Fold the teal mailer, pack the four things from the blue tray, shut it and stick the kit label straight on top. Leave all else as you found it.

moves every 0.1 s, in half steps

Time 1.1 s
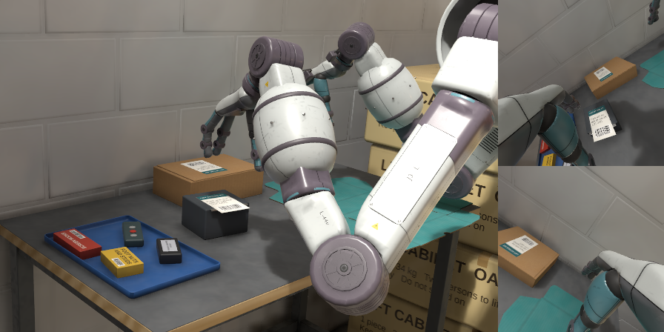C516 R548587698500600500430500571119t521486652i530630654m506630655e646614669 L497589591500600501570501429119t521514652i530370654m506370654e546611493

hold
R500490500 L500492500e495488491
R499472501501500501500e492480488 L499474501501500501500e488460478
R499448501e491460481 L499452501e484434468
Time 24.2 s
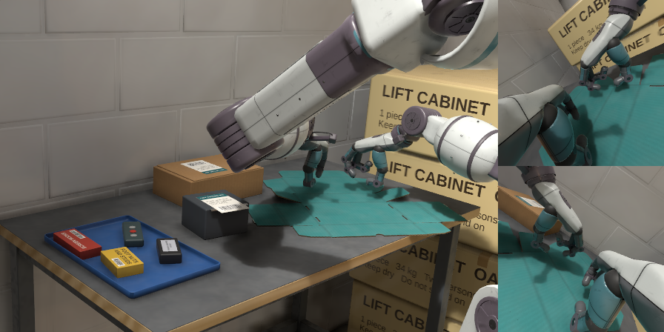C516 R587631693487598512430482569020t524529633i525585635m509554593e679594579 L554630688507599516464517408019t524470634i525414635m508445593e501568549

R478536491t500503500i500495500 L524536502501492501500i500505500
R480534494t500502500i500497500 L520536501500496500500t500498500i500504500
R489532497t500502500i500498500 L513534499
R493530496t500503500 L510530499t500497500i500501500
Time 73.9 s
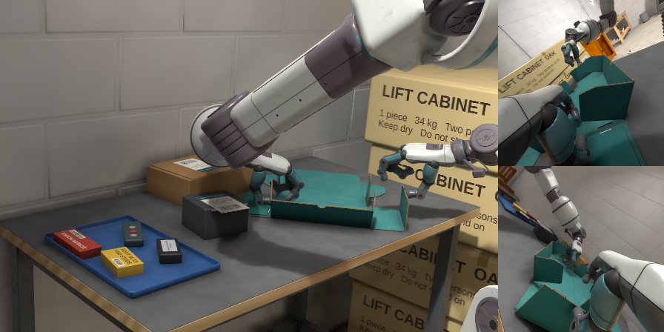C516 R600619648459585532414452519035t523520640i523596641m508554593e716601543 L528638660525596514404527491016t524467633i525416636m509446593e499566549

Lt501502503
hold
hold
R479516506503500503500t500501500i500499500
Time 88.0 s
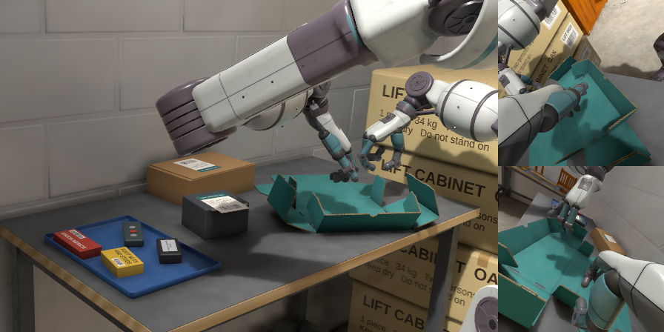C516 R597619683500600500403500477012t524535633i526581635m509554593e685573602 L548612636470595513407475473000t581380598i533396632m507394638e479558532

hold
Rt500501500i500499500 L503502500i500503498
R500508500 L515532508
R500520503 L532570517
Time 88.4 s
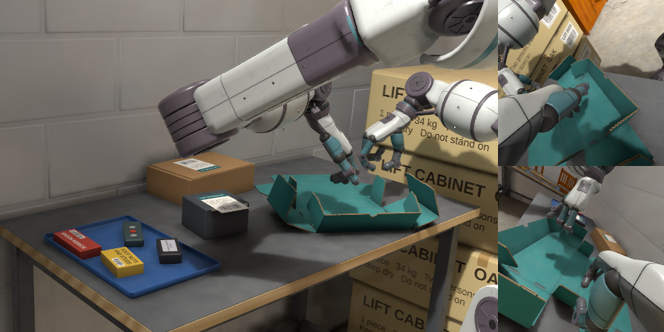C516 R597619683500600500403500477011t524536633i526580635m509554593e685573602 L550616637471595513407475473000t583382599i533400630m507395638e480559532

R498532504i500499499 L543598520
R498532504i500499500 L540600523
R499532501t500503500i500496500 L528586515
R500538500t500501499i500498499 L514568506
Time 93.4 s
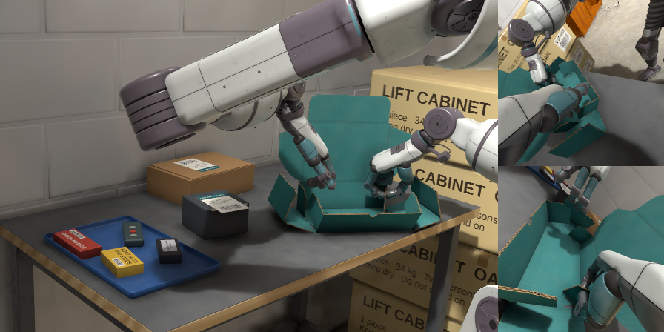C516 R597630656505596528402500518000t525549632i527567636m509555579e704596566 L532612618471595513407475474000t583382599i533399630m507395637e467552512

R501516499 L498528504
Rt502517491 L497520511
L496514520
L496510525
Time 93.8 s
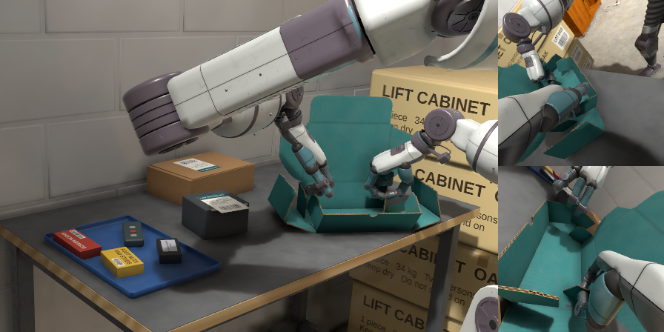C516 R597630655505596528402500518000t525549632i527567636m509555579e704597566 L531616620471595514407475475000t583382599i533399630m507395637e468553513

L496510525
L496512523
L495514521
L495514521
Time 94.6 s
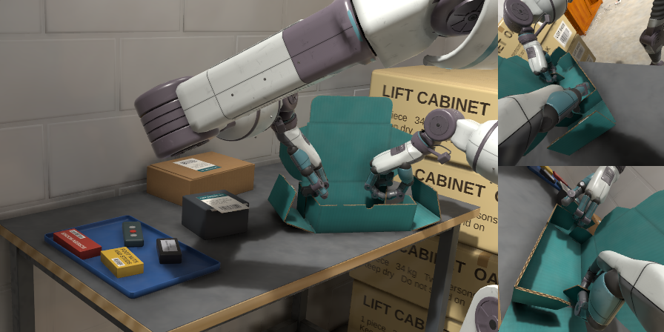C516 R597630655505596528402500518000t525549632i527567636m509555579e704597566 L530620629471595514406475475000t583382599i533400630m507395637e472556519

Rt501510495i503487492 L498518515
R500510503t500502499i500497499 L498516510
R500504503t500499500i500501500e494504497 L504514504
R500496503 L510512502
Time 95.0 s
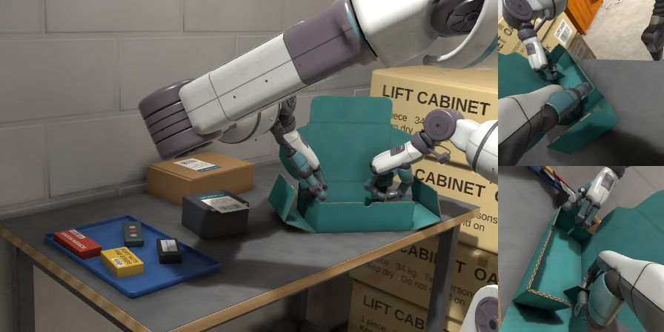C516 R597630655505596528402500518000t524548632i527567636m509555579e704597566 L530622632472595514406476475000t583382599i532400630m507396637e473557520

R504478499 L515512502
R514442495500496503500 L518514502i501498501
R527418488501490510500t500497500i500503500 L517514501m500498502
R540422484502482517500t500491501i499509499m500499505 Li502498501
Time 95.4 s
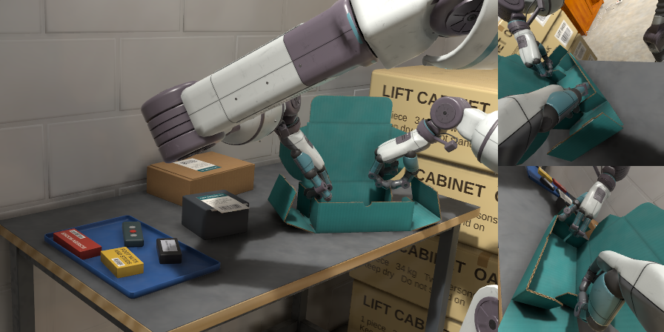C516 R600620654501596528401497515000t525547633i527569636m509555579e708595567 L533623632472595514406476475000t583382599i532399630m507397636e474558522

R550440483501476521500t500488501i499511499m500500507 Lm500497503
R553452483501474524500t500487502i499511499m500500507 L500512497
R553460486502474526500t500488502i499510500m500500508e566480477
R550466486502472526500t500492499i499508500m500500507e558482474 Li502500501
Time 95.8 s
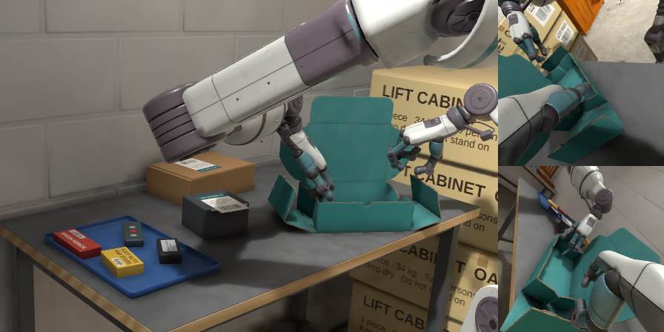C516 R609609651482594529402481498016t524532635i526582635m509555587e723590564 L534623632473595514406477475000t583382599i533399630m507395638e475559522

R550468486502472526500t500496499i499505500
R550468489502472526500 Lm499498501
R543476490501476521500m500500501 L497514497
R524486497500486514500
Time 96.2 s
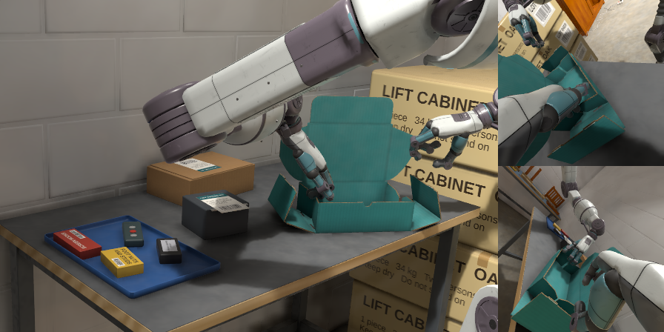C516 R618602648461588525408465479022t524529634i525587635m509555592e732586559 L534623632473595515406477474000t583382599i533400630m507394638e475559522

R508498500t500501500
hold
hold
Li501499500
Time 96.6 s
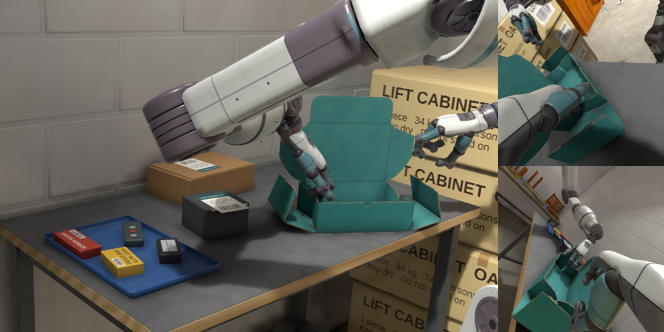C516 R619601647458588524410463478021t524529634i525587635m509555592e732586559 L534623632473595515406477475000t583382599i533400630m507394638e475559522

Lm500500501
R499502501
hold
hold
Li501500501
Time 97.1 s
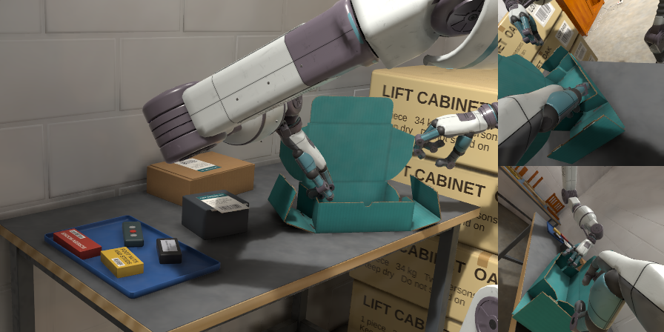C516 R619601647458588524410463478021t524529634i525587635m509555592e732586559 L534623632473595515406477475000t583382599i533399629m507395638e475559522

hold
Li500500502
Rt500498503i500503505m499500504
Rt500489513i499514515m498503522
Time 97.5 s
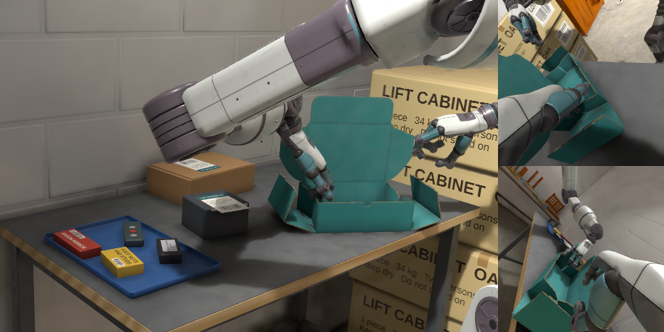C516 R619601647458588524410463478023t524528635i525589638m508554595e732586559 L534623632473595515406477475000t583382599i533400630m507395637e475559522

Rt501474519i501530519m498520546 Li501499501m499499501
Rt499464515i503534512m498558555
Rt500470506i504523504m499571539
Rt497483500i504509500
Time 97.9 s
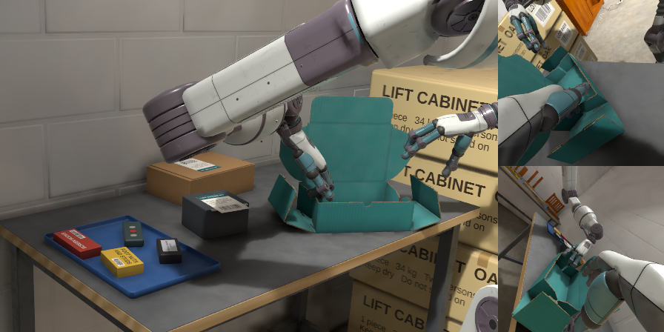C516 R619601647458588524410463478109t524491653i528626654m506615655e732586559 L534623632473595515406477475000t583382599i532400630m507395637e475559522

Rt498493499i503505499m500526501 Li502498500
Rt498496499m500508499
hold
hold
Li502500501
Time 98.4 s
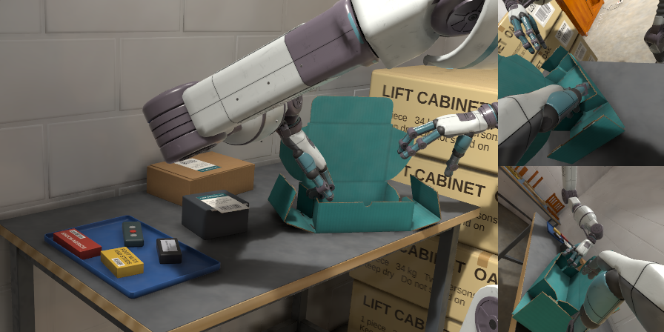C516 R619601647458588524410463478119t522486652i530630653m506630654e732586559 L534623632473595515406477475000t583382599i533399630m507395637e475559522

R497514503496500498500t500503501i500496501m500497500
R493550504486500497500t500502500m500499500
R488584508477500496500t500509502i500492502m500497500 L497516497
R488598508470498500500t500501500i500499500
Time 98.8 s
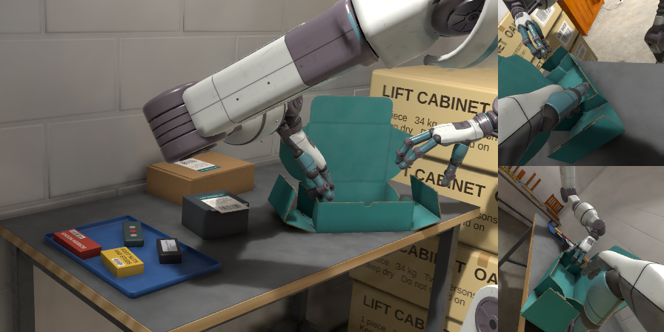C516 R618610648460590516409463481116t522490653i530625655m506628654e729588560 L534623632473595515406477475000t583382599i533399630m507395637e475559522

R488590508470498506500t499501500m500497500
R488578508474498510500t499498500m500499500
R484562507480500513500
R477532502484500518500 Li501500501m500498501
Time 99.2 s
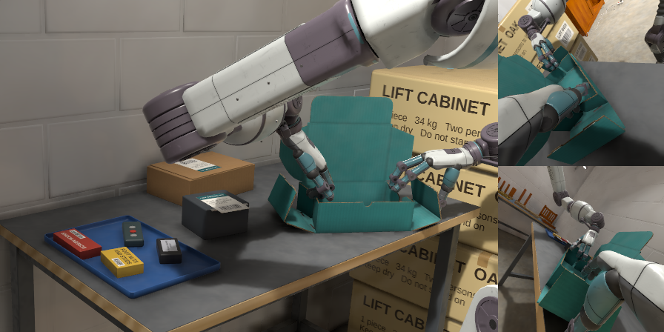C516 R615627648453588499413453487116t521490653i530625654m506626654e720592561 L534623633473595515406477475000t583382599i533399630m507395637e475559522

R475502499488500522500
R479474498492500527500
R483460497493500531500 Li501499501
R486456497495500532500 Lm500499502
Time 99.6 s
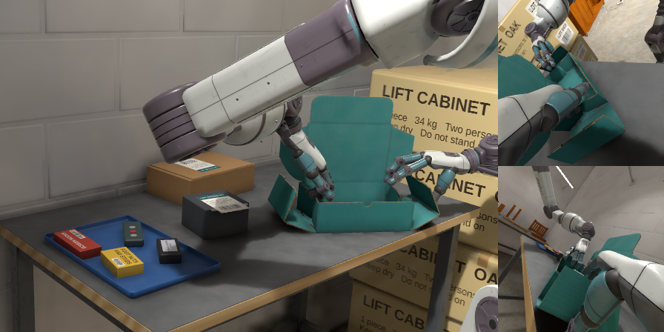C516 R611622648438578493423437491117t521489653i530625654m506626654e714596559 L534623633473595515406477475000t583382599i533400630m507395637e475559522

R485462495496500534500
R483468497497500532500t501502501
R479474495496500528500
R473480495496500520500t501503501 Li501498501m499499501
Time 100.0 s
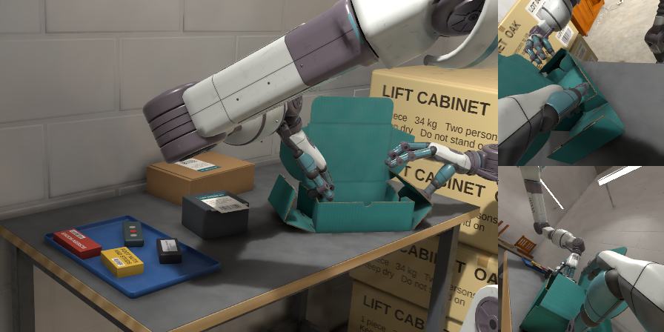C516 R607614647422562491439421492117t521488652i530626654m506626654e707600556 L534623632473595515406477475000t583382599i533400630m507395638e475559522

R470488495498500513500
R468494495t501504501
R475500496499502501500
R500504503500510497500t501503501
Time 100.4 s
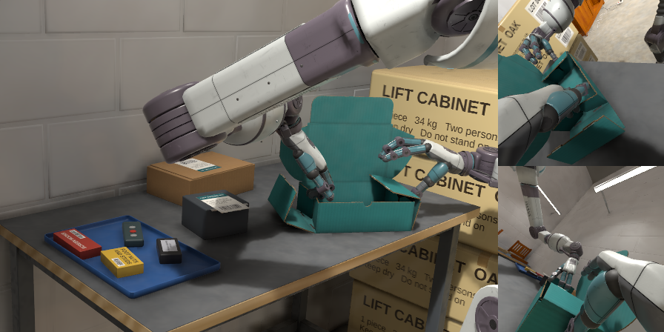C516 R602612646419558491443418493115t522490653i530626654m506626654e703602555 L534623632473595515406477475000t583382599i533399630m507395637e475559522

R531508510500518494500
R552508517500524492500
R556500522500528489500
R546484526499528482500e560488474 Li502500501
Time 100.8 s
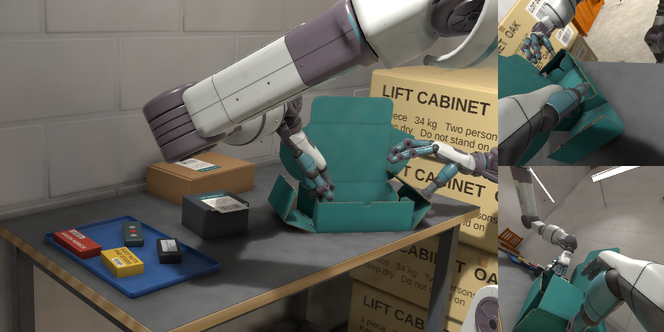C516 R610613649422563503438422502114t522492654i530625654m506626654e710602548 L534623632473595515406477475000t583382599i533399630m507395637e475559522

R536474524498528480500t500499500i500496500m500497500e563480485
R531480518498522483500t499498499i500493500m500494500e550482489
R528496509499514487500i500490500m500491500
R527504508499510490500i500490500m500489500
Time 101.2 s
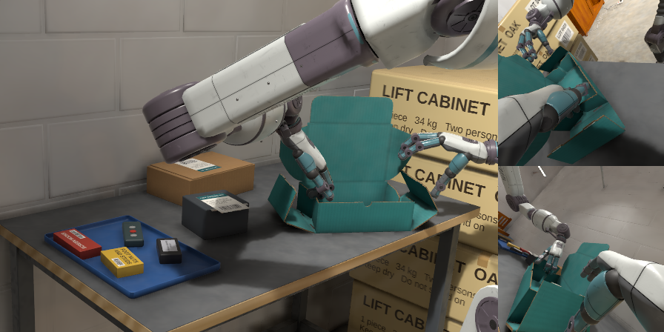C516 R618610653432572513429430514109t521490653i530618654m506620654e720599545 L534623632473595515406477475000t583382599i533400630m507395637e475559522

R527504508497512491500i500490500m500489500 Lm499498502
R527502508497512491500i500489500m500489500
R527502508497510491500i500489500m500489500
R527502508499510490500i500489500m500489500
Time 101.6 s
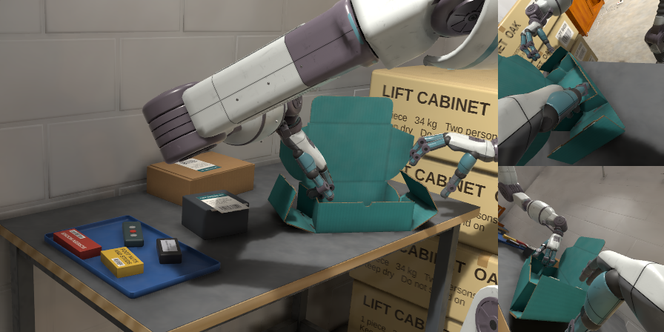C516 R624611654437576517427435521095t521490653i530605654m506606654e726597543 L534623632473595515406477475000t583382599i533400630m507395638e475559522

R524502508497510491500i500489500m500489500
R514504503499506496500i500489500m500489500
Ri500489500m500489500
Ri500489500m500489500 Lm500499501
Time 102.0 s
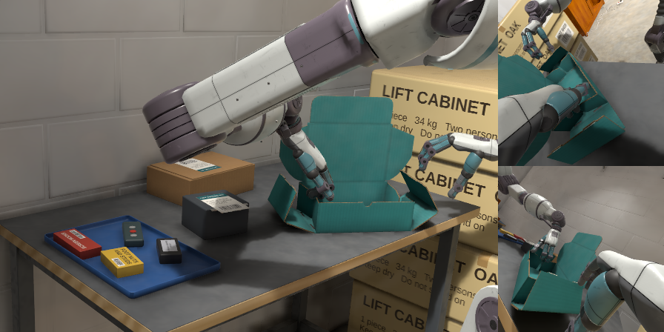C516 R627611655441578519425438524081t521490653i530591654m506593654e729595542 L534623632473595515406477475000t583382599i533400630m507395638e475559522

Rt500505501i501500500m499500500
Rt501517502i500496499m500499499
R499500501t500504500i500498500m500498500
Rt500503499
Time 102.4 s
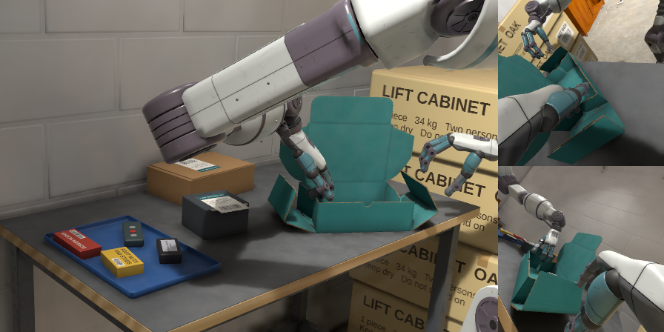C516 R627611655441578519425438524065t522501654i530585654m506589654e729595542 L534623632473595515406477475000t583382599i533400630m507395637e475559522

Rt500500499i500498501m500496501
Rt500507500m500496500
Rt500510500i500499500
Rt500511500 Li501499501
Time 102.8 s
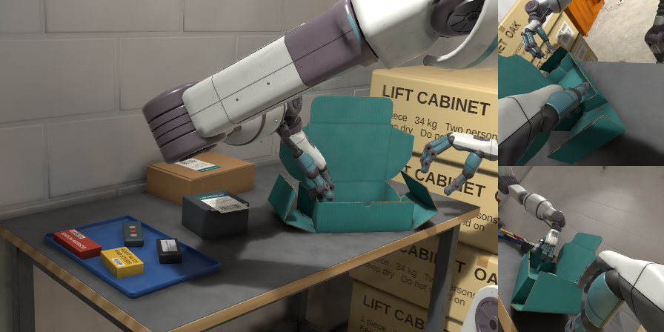C516 R627611655441578519425438524059t521504653i530583655m506583654e729595542 L534623632473595515406477475000t583382599i533400630m507395637e475559522

Rt500511500
Rt500511500
Rt500512500
Rt500512500
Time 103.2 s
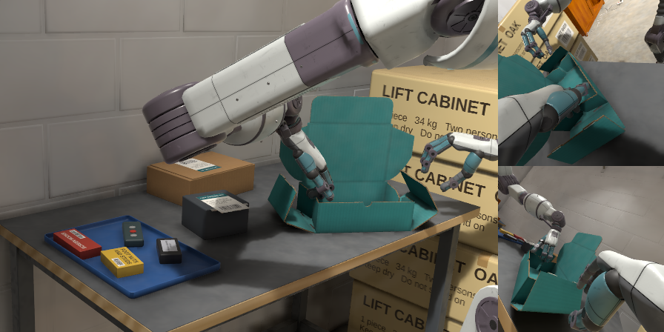C516 R627611655441578519425438524045t522518653i530583655m506583654e729595542 L534623632473595515406477475000t583382599i533400630m507395637e475559522

Rt500512500
Rt500511500
Rt501512498i500492498m500496499
Rt500501500i499500500m499500500
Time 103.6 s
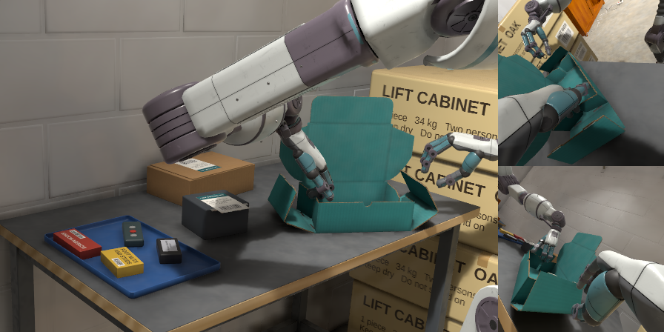C516 R627611655441578519425438524030t522532653i530582654m506582654e729595542 L534623632473595515406477475000t583382599i533400630m507395637e475559522

Rt500501500i500501500m500501500
Rt499499501
hold
hold
hold
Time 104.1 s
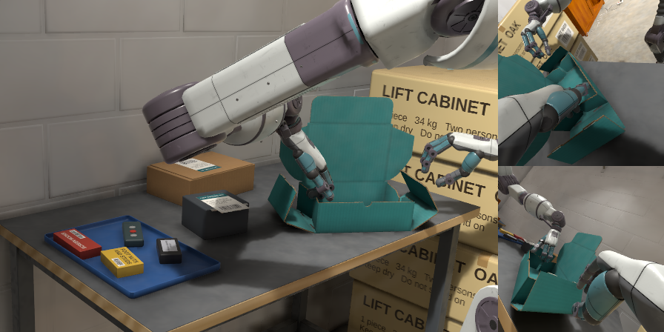C516 R627611655441578519425438524030t521533653i530583654m506583654e729595542 L534623632473595515406477475000t583382599i533400630m507395637e475559522

R500542497505500514500
R497582494509500527500
R485600490509500533500
R469574490509500530500
